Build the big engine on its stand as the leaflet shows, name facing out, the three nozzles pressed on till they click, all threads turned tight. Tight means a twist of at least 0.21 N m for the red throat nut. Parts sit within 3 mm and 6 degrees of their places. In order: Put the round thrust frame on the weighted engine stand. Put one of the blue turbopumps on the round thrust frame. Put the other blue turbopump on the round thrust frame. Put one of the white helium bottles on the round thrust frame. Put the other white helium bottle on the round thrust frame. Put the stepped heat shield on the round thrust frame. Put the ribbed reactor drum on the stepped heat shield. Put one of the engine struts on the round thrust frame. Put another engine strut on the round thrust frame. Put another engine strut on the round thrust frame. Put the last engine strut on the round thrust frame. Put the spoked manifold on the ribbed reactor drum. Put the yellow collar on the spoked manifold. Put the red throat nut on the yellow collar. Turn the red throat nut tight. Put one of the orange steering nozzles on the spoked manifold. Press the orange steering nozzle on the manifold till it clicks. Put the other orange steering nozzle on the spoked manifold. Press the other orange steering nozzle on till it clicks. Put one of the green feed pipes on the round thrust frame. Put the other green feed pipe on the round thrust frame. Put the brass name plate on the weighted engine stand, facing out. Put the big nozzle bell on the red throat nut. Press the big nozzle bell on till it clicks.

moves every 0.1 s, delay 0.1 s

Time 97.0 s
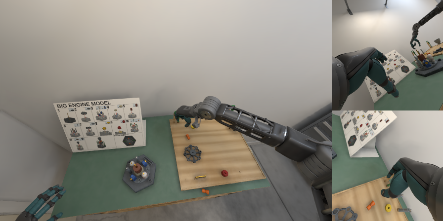C552 R523644343500600500427500568027t515518624i515576625m507543574r490540566e613590273 L403643252533564569472576442096t515512623i521394624m504394625r487393622e387579134

R543507536
R543506536
R542506536
R538508533
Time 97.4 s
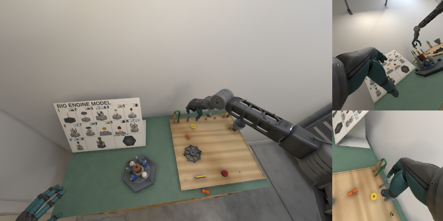C552 R542647360500600500427500568027t515518624i515576625m507543574r490540566e614589272 L403643252533564569472576442096t515512623i521394624m504394625r487393622e387579134

R531512527500499500500
R521512517
R511510509
R504505504
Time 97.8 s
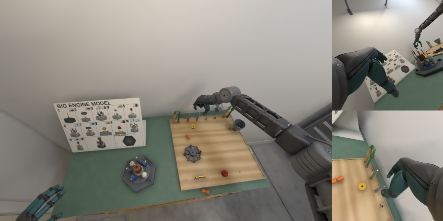C552 R554651369500600500426500568027t515518624i515576625m507543574r490540566e611592274 L403643252533564569472576442096t515512623i521394624m504394625r487393622e387579134

hold
hold
hold
R500508499t500505500i500496500
R500515499501501500500
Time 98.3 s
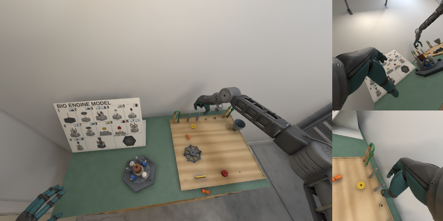C552 R554652370500600500426500568026t515518624i515575625m507543574r490540566e610592274 L403643252533564569472576442096t515512623i521394624m504394625r487393622e387579134

R500520499i500496500
R499517500t500503500i500496500
R500513501i500496500
R499508500t500503500i500496500
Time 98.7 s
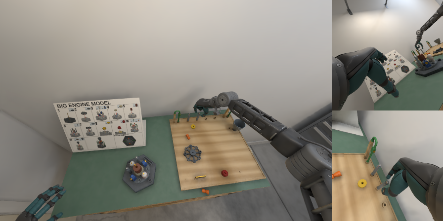C552 R554659370500600501427499568019t515523624i515570625m507543574r490540566e609595274 L403643252533564569472576442096t515512623i521394624m504394625r487393622e387579134

R500504500t500503500i500496500
Ri500496500
Rt500503500i500496500
Rt500503500i500496500
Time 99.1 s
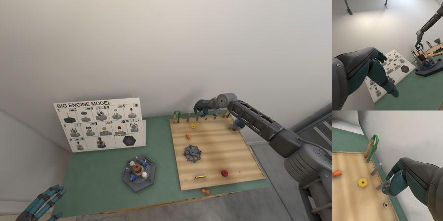C552 R554660370500600501427499568013t515526624i515565625m507543574r490540566e608596274 L403643252533564569472576442096t515512623i521394624m504394625r487393622e387579134

Rt500503500i500496500
Rt500503500i500495500
Rt500503500i501495500
Rt500503500i501495500
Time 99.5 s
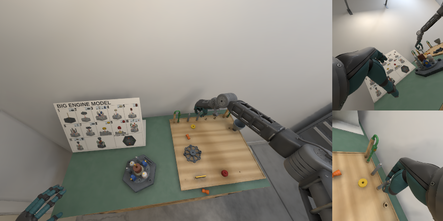C552 R554660370500600501427499568007t515530624i516560625m507543574r490540566e608596274 L403643252533564569472576442096t515512623i521394624m504394625r487393622e387579134

Rt500503500i501495500
Rt500503500i500495500
Rt500501500i500498499
Rt501505498i501494497m500500499r500500499
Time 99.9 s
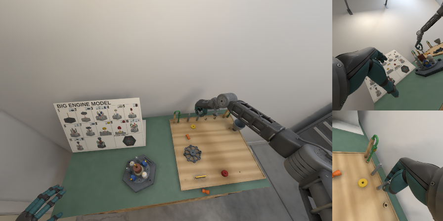C552 R554660370500600501427499568003t515531624i516556626m507543574r490540566e608596274 L403643252533564569472576442096t515512623i521394624m504394625r487393622e387579134

Rt501510497i502491496m500500497r500500497
Rt501511497i502490497
Rm500500497r500500497
R500499500i501490496m500500497r500500497
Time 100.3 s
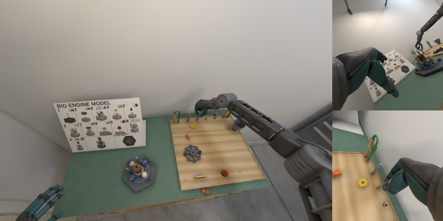C552 R554660370500600501427499568002t515532624i517555625m507544571r490540563e608596274 L403643252533564569472576442096t515512623i521394624m504394625r487393622e387579134

R500497500m500500497r500500497
R499492499m500500497r500500497e503493501
R497484496
R491477491m500500497r500501497
